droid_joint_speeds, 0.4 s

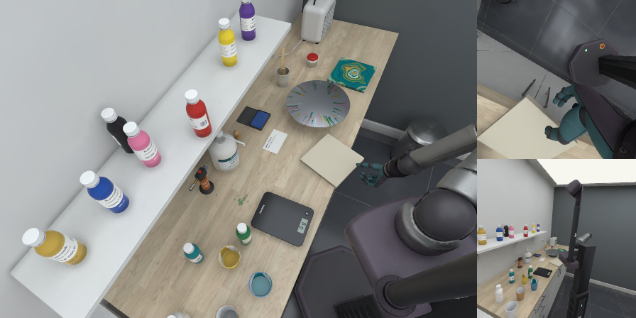R joints 65 77 25 116 1 -10 83, 400 -108 939, 70 53 -48, -38 -29 -88, 50, tips 15 15 124, 23 79 125, 7 79 125, -10 40 66, -21 39 60. Torso joints 957. Camera -41 457 2036, 52 -6 -85, -28 -96 -10

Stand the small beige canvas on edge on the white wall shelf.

[0.12, 0.27, 0.18, -0.12, -0.20, -0.05, 0.03, 0.48, 0.000, 0.000, 0.000, 0.000, 0.000, 0.000, 0.000, 0.000, 0.000, 0.000, 0.000, 0.000, 0.000, 0.000, 0.000, -0.002]
